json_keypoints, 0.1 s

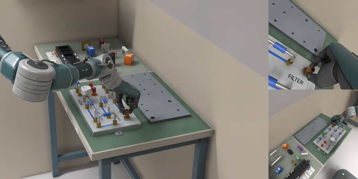R 540 -285 42, 0 -1 -100, 100 -2 0, 2, tips 15 34 124, 16 58 125, 7 45 63, -10 42 56, -22 42 51. Base. Camera 9 -1581 840, 35 82 -45, 92 -38 2
{"arm": {"points": [540.0, -284.5, 162.3, 529.0, -285.0, 42.3, 551.3, -285.5, 42.3], "thumb": [15.1, 34.1, 124.0], "index": [15.9, 57.5, 125.3], "middle": [6.8, 45.3, 62.7], "ring": [-9.9, 42.4, 56.0], "little": [-21.9, 42.1, 50.5]}, "base": [0.0, 0.0, 0.000]}

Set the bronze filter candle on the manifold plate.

{"arm": {"points": [540.4, -284.4, 160.9, 530.3, -284.9, 40.9, 550.3, -285.3, 40.9], "thumb": [16.1, 42.0, 122.0], "index": [16.9, 49.4, 123.2], "middle": [6.8, 45.3, 62.5], "ring": [-10.4, 41.8, 56.6], "little": [-21.6, 42.1, 50.4]}, "base": [0.0, 0.1, 0.000]}
